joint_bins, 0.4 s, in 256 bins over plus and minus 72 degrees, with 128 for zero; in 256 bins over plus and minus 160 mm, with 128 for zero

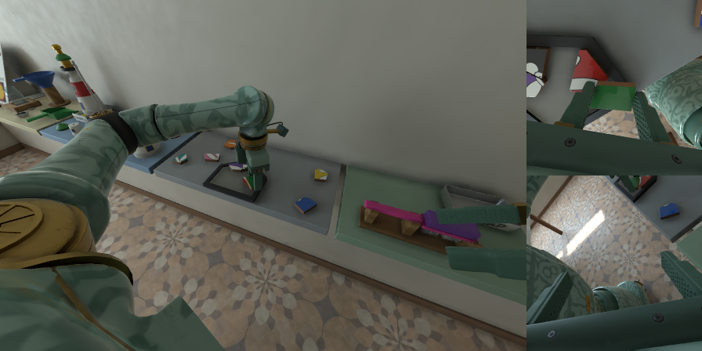R joints 72 32 -31 116 -106 106 -32, 434 -54 229, -19 80 -57, 92 -6 -39, 110. L joints 86 63 -68 113 126 -121 57, 485 314 58, 0 1 -100, -55 -83 0, 48. Torso joints 198. Camera 196 52 436, 57 46 -68, 62 -78 0

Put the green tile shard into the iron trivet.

128 128 128 128 128 128 128 255 127 136 125 131 123 137 180 100 128
